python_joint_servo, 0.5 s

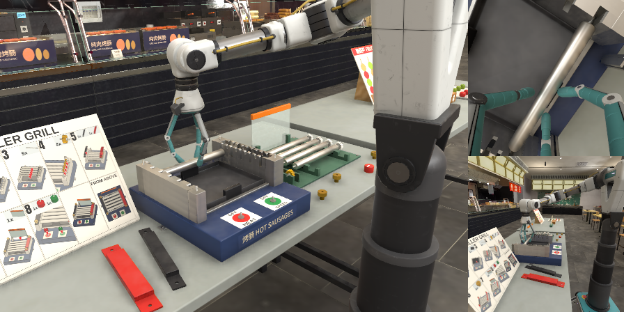R joints 69 31 -89 90 71 -81 69, 604 -131 893, 0 -2 -100, 99 -15 0, 42, tips 0 -27 200, 24 14 199, -24 14 199. Torso joints 489. Base. Camera -140 641 1326, 57 -73 -37, -80 -61 -2
arm.servo_j([1.208, 0.547, -1.554, 1.570, 1.245, -1.422, 1.199])
arm.gripper.move(0.042)
arm.move_thumb(0.000, -0.027, 0.200)
arm.move_index(0.024, 0.014, 0.199)
arm.move_middle(-0.024, 0.014, 0.199)
torso.move(0.489)
base.move(0.000, 0.000, 0.000)

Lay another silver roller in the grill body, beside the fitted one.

arm.servo_j([1.230, 0.558, -1.536, 1.599, 1.265, -1.456, 1.208])
arm.gripper.move(0.043)
arm.move_middle(-0.025, 0.014, 0.200)
